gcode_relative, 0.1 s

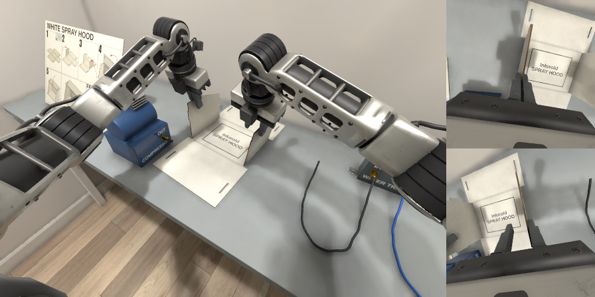R 532 73 125, 35 2 -94, -33 -93 -15, 32. L 603 263 116, 26 -9 -96, -33 -95 0, 2. Base. Head 18 45. Camera 116 25 451, 68 22 -70, 31 -95 0

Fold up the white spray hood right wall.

T1 G91 G1 X0.9 Y-0.8 Z-1.7 A-2.3 B1.5 C0.1 S16.3
T2 G91 G1 X0.0 Y0.0 Z0.0 A0.0 B0.0 C0.0 S0.2
